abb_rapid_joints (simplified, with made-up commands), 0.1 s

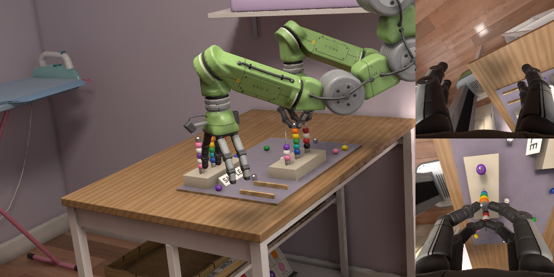R joints -27 -20 72 63 114 155 149, 425 -21 148, 0 -1 -100, 99 -13 0, 11, tips 18 -14 146, 18 14 146, -18 7 144, -18 -7 144. L joints 36 -16 72 59 114 155 -135, 408 435 157, 0 -1 -100, 84 -54 0, 126, tips 18 74 147, 18 -74 147, -18 -74 147, -18 74 147. Torso joints 690. Base. Camera -432 1773 676, 53 -80 -27, -85 -52 -11
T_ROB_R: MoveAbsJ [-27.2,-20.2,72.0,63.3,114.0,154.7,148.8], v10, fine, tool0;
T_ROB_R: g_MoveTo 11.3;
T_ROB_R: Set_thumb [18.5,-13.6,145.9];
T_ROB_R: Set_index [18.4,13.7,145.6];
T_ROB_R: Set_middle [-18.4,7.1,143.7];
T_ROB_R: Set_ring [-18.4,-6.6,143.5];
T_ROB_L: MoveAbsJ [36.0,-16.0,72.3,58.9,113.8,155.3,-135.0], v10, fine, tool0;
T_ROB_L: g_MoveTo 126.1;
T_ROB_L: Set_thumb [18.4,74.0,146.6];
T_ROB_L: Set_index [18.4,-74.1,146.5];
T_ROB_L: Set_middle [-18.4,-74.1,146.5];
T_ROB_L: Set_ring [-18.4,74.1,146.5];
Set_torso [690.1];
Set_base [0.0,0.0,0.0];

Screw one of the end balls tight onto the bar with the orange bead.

T_ROB_R: MoveAbsJ [-27.3,-20.2,71.4,64.2,112.9,155.9,152.0], v40, fine, tool0;
T_ROB_R: g_MoveTo 11.0;
T_ROB_R: Set_thumb [18.5,-14.6,145.9];
T_ROB_R: Set_index [18.4,14.7,145.6];
T_ROB_R: Set_middle [-18.4,8.1,143.7];
T_ROB_R: Set_ring [-18.4,-7.6,143.5];
